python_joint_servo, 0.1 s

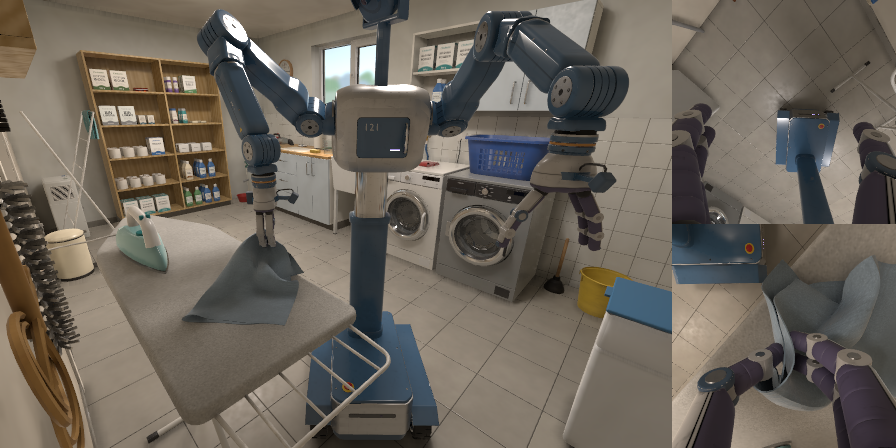R joints 148 40 129 -72 -34 43, 404 -316 976, 0 1 -100, 100 4 0, 0, tips 0 -7 144, 12 10 147, -12 10 146. L joints 129 0 67 0 -61 90, 659 225 1089, 0 0 -100, 0 -100 0, 126, tips 0 75 145, 12 -74 147, -12 -74 147. Torso joints 817. Camera 1152 -136 1296, -94 -1 -34, -1 100 0
right.servo_j([2.583, 0.690, 2.247, -1.257, -0.587, 0.742])
right.gripper.move(0.000)
right.move_thumb(0.000, -0.007, 0.144)
right.move_index(0.012, 0.010, 0.147)
right.move_middle(-0.012, 0.010, 0.146)
left.servo_j([2.249, 0.000, 1.164, 0.000, -1.069, 1.571])
left.gripper.move(0.126)
left.move_thumb(0.000, 0.075, 0.145)
left.move_index(0.012, -0.074, 0.147)
left.move_middle(-0.012, -0.074, 0.147)
torso.move(0.817)

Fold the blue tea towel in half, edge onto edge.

right.servo_j([2.592, 0.862, 2.287, -1.462, -0.708, 0.848])
right.move_thumb(0.000, 0.002, 0.140)
right.move_index(0.012, 0.004, 0.144)
right.move_middle(-0.012, 0.004, 0.144)
left.servo_j([2.249, 0.001, 1.164, -0.001, -1.068, 1.571])
